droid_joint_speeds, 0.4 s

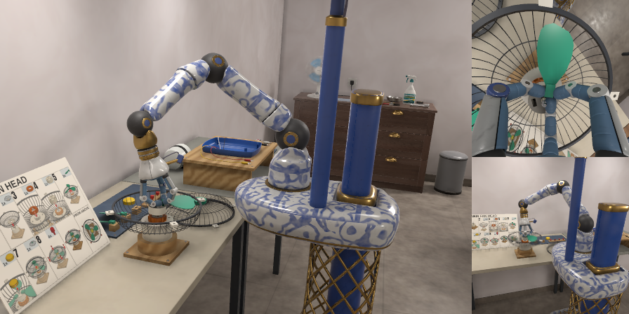R joints -5 49 51 94 -28 67 -45, 377 306 145, -27 -4 -96, -31 95 4, 11, tips 0 -17 130, 10 8 130, -9 6 131. Torso joints 575. Base. Camera -199 1497 682, 28 -92 -28, -95 -30 4

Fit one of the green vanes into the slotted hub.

[0.01, -0.12, 0.00, 0.14, -0.07, -0.16, 0.06, 0.90, 0.000, -0.023, 0.013, 0.007, 0.024, 0.008, 0.000, 0.008, -0.005, 0.000, 0.000, 0.000, 0.000]
